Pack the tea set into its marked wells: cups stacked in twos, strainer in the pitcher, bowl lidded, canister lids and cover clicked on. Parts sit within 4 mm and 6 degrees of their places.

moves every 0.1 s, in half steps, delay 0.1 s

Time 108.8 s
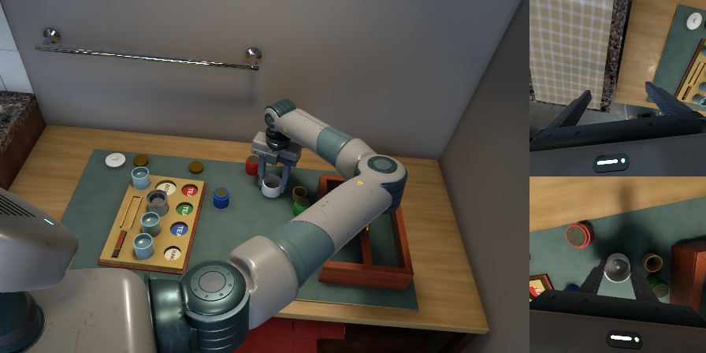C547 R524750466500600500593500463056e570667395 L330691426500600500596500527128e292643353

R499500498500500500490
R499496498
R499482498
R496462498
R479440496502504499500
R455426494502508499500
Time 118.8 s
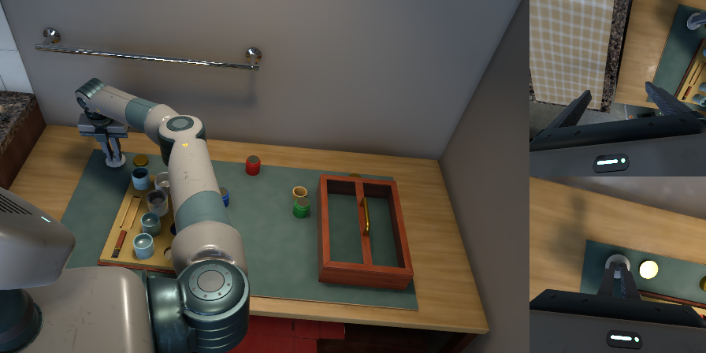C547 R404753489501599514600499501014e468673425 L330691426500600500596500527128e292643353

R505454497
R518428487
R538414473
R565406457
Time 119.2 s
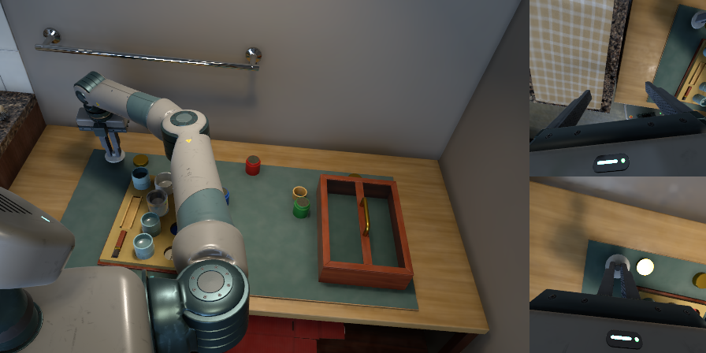C547 R405746488501599514600499501014e470669426 L330691426500600500596500527128e292643353

R589406442
R607418430498500501500
R616434422
R620454420
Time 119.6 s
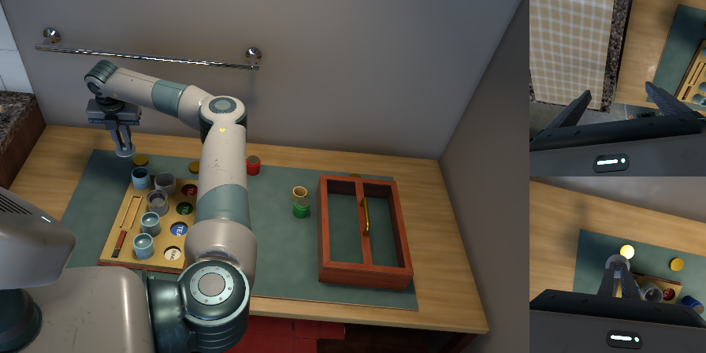C547 R418732480500599515600500501014e490661429 L330691426500600500596500527128e292643353

R620474417
R616490422
R608504427
R588514441
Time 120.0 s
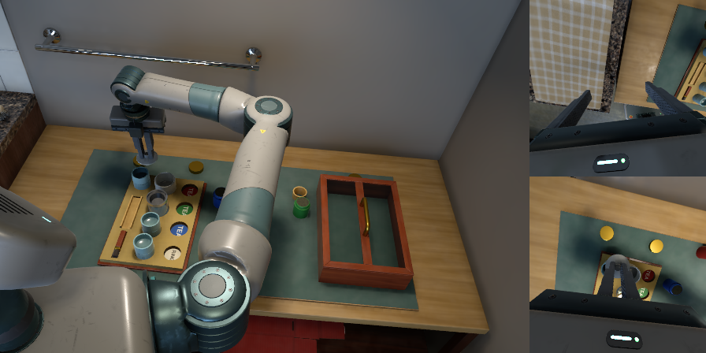C547 R436728467500599515600500501014e514658427 L330691426500600500596500527128e292643353

R566522454
R541528471
R520530483
R507530491
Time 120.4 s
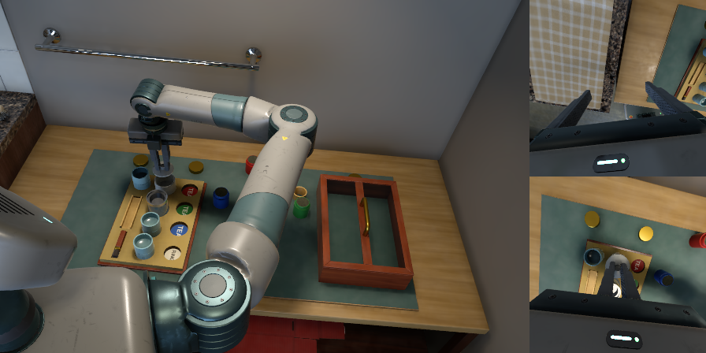C547 R447731461500599514600500501014e527660423 L330691426500600500596500527128e292643353

R502528496
R502522499
R502516499
hold
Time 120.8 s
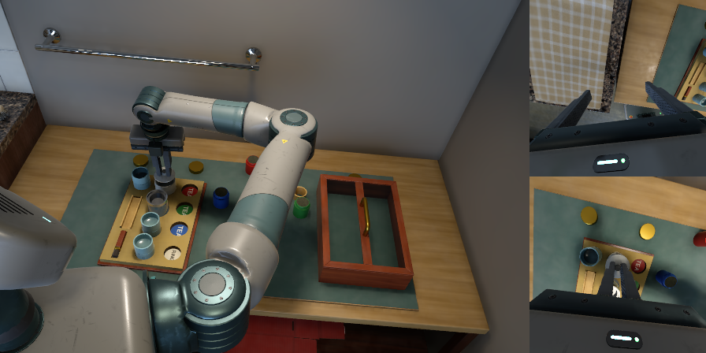C547 R447736460500599514600500501014e527662423 L330691426500600500596500527128e292643353

hold
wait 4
R499498498
hold
hold
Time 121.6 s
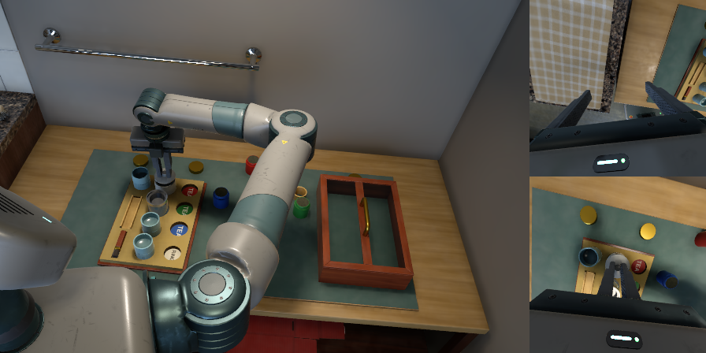C547 R447737460500599514600500501014e527663423 L330691426500600500596500527128e292643353

R498502497
R496506498
R496512498
R499514498
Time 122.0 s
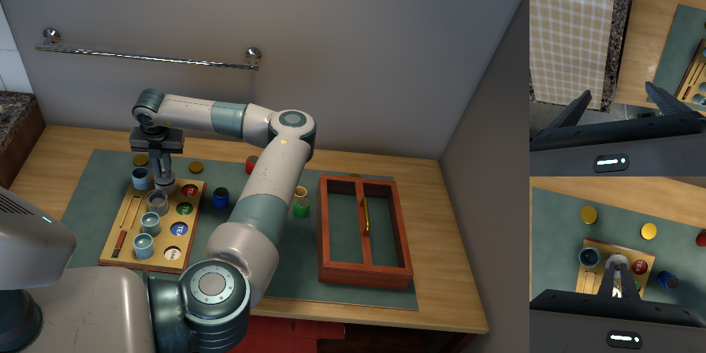C547 R446737460500599514600500501014e527663423 L330691426500600500596500527128e292643353

R499516498
R502512499
R501508497
hold
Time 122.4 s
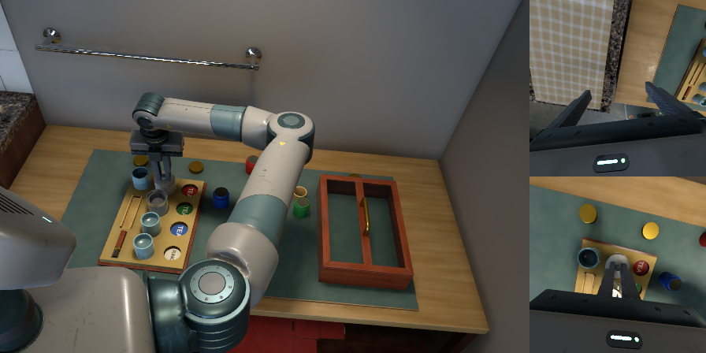C547 R446740460500599514600500501014e526665423 L330691426500600500596500527128e292643353

hold
hold
hold
R500500500500500500510
R500500500500500500508
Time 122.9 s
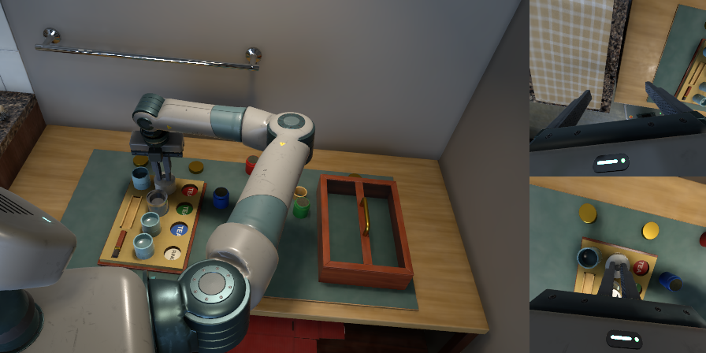C547 R446740460500599514600500501014e526665423 L330691426500600500596500527128e292643353

hold
hold
R501490497
R501476497
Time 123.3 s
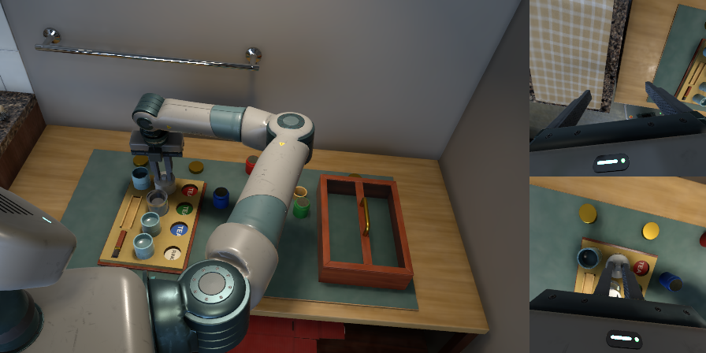C547 R446740460500599514600499501022e526665423 L330691426500600500596500527128e292643353

R494460506
R483452519
R466456541
R449470563
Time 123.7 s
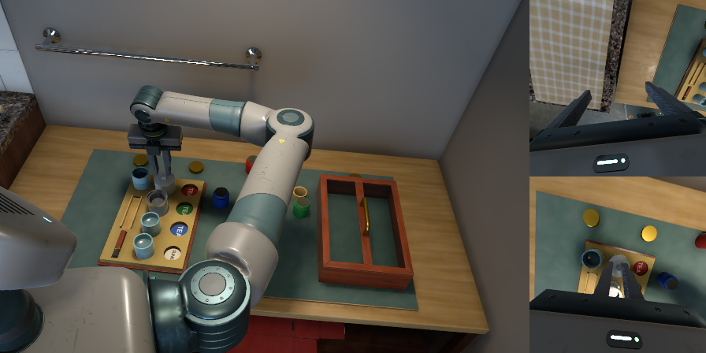C547 R445735462500599514600500501022e525663423 L330691426500600500596500527128e292643353

R434488581
R425506593
R422524595501500502536
R425540593
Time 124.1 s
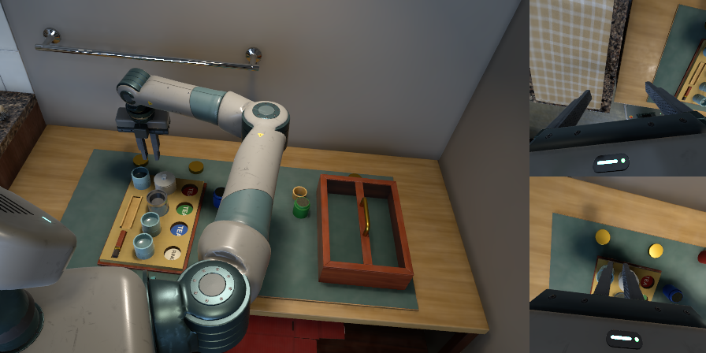C547 R434733475501599513600499501022e513661427 L330691427500600500596500527128e292643353

R434550581
R449556563
R467556543
R484552524
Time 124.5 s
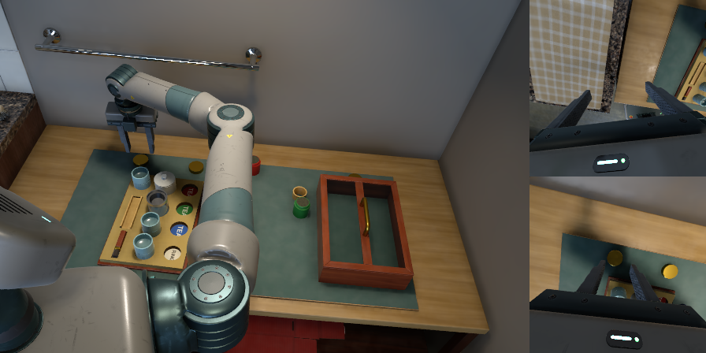C547 R424741488500599513600500501058e494666428 L330691426500600500596500527128e292643353

R496544509
R501530502
R502518499
hold
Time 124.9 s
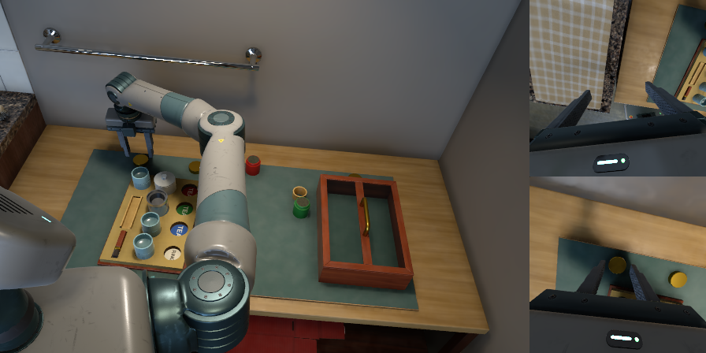C547 R423748490500599514600500501058e490670428 L330691426500600500596500527128e292643353

hold
hold
hold
R502514496
R501530495
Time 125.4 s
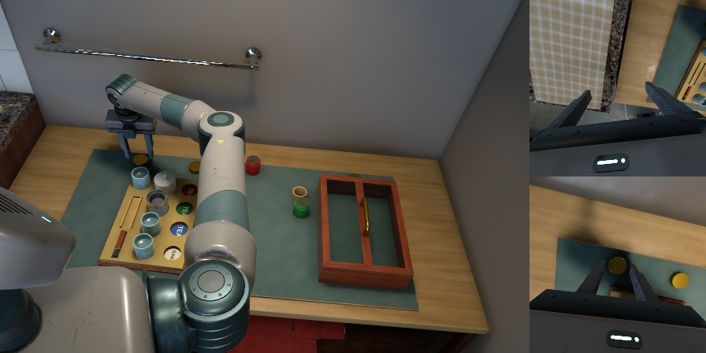C547 R423749490500599514600500501058e489671428 L330691426500600500596500527128e292643353

R500536496
R501528497
R502516499
R503508498500500500460
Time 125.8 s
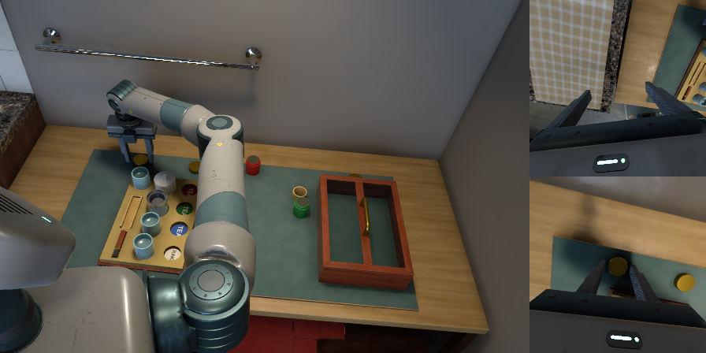C547 R422754490500599514600500501058e489673427 L330691426500600500596500527128e292643353

R503502498500500500460
R502498499500500500460
R502498499500500500490
R502498499500500500490
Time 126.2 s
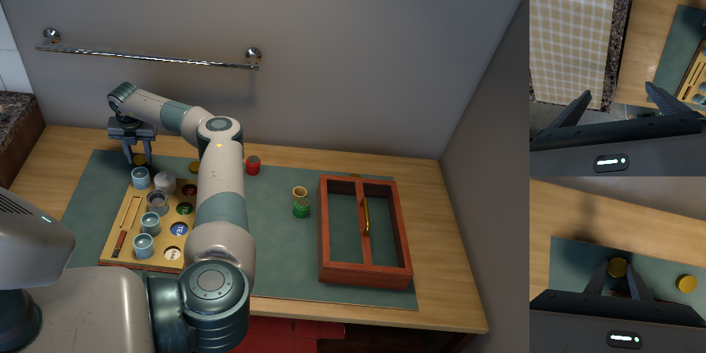C547 R422755490500599514600500501045e489674427 L330691426500600500596500527128e292643353

R501498497500500500490
hold
R502490496
R505482497
R527472498500502500500
R552466497500504500500
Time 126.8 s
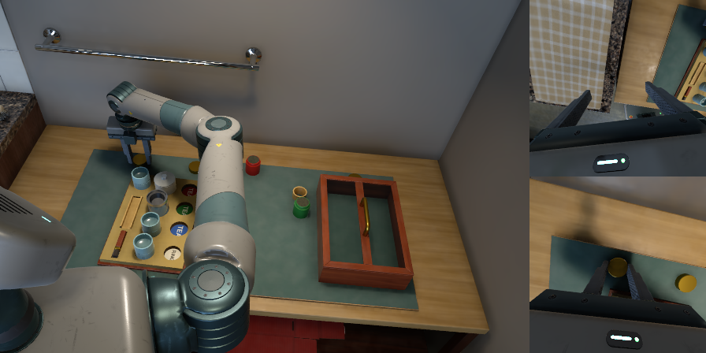C547 R422754490500599514600500501045e489673427 L330691426500600500596500527128e292643353

R589462496500508500500
R621460496500510500500
R645460493500512500500
R658460492500514500500
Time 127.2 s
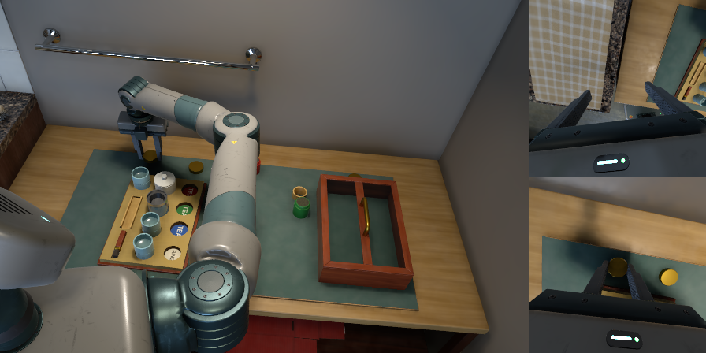C547 R434749490501599514600500497045e500670428 L330691426500600500596500527128e292643353

R664460491498514501500
R667460492498514501500e627472471
R667460492498514501500
R667462492499514498500
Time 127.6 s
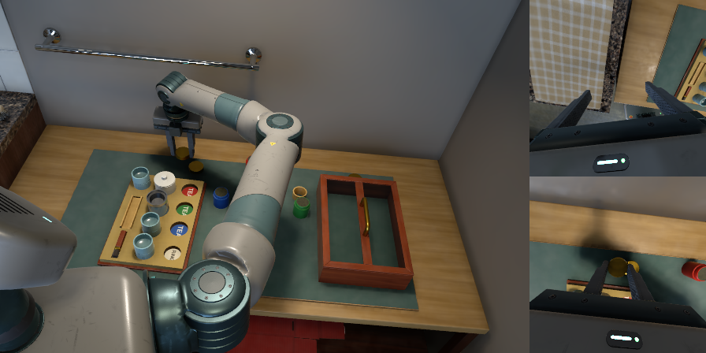C547 R459743489501599514599500490045e523666424 L330691426500600500596500527128e292643353

R665464493499514498500
R665468493499514498500
R658474492500514500500
R647478492500514500500
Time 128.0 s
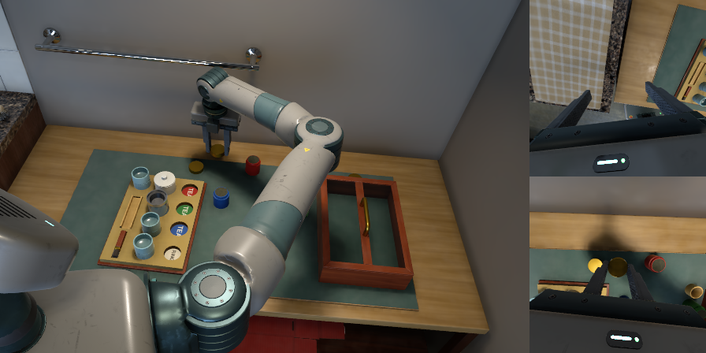C547 R486737488503599514598500482045e543662416 L330691426500600500596500527128e292644353

R619484492500510500500
R587490495499508498500
R552500497
R524510497
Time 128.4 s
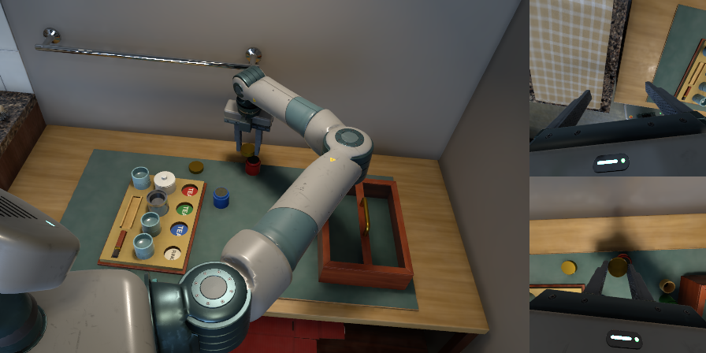C547 R507735487503599513597500476045e555661409 L331691426500600500596500527128e292644353

R508518498
R501522497
R501520497
R501516497
